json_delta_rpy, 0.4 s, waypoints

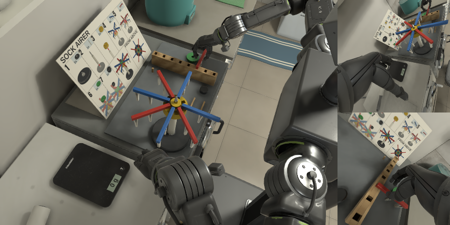R 438 -322 116, 0 5 -100, 100 4 0, 24, tips 12 21 105, 20 58 106, 5 57 105, -8 34 55, -18 33 49. L 337 304 344, -6 5 -100, -82 57 8, 81, tips 13 10 103, 18 -89 104, 3 -90 105, -11 -90 102, -24 -88 86. Base. Camera 264 512 939, 18 -52 -83, -91 -42 7

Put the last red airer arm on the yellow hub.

{"right": {"position": {"x": -0.2, "y": -5.4, "z": -34.0}, "rotation": {"roll": 0.4, "pitch": -0.4, "yaw": -0.3}, "grip": 0.31, "thumb": {"thumb_x": 0.1, "thumb_y": -0.2, "thumb_z": 0.0}, "middle": {"middle_x": 0.0, "middle_y": 0.7, "middle_z": 0.0}, "ring": {"ring_x": 0.0, "ring_y": 0.0, "ring_z": -0.5}, "little": {"little_x": 0.2, "little_y": -0.1, "little_z": -0.2}}, "left": {"position": {"x": 0.2, "y": 0.4, "z": -0.2}, "thumb": {"thumb_x": 0.0, "thumb_y": -0.1, "thumb_z": 0.0}, "index": {"index_x": 0.0, "index_y": 0.1, "index_z": 0.0}}, "base": {"forward": -0.1, "left": 0.0, "turn_left": 0.0}}
